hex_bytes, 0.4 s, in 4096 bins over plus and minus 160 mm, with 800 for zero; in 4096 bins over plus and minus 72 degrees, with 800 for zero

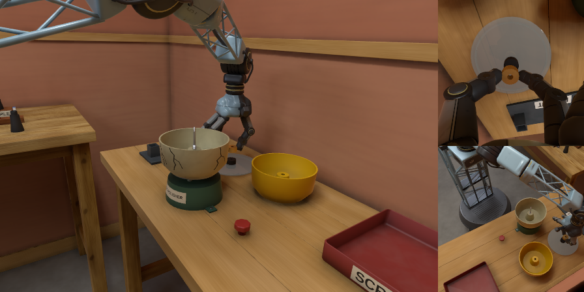R 55 344 959, 0 100 -1, -96 0 -28, 25, tips 0 -27 175, 30 126 156, 0 22 179, -30 126 156. Camera 420, 1 34 94, 100 -3 0

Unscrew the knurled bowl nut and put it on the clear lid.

7FB811883800800800EE9800800800800800800800800800800800800
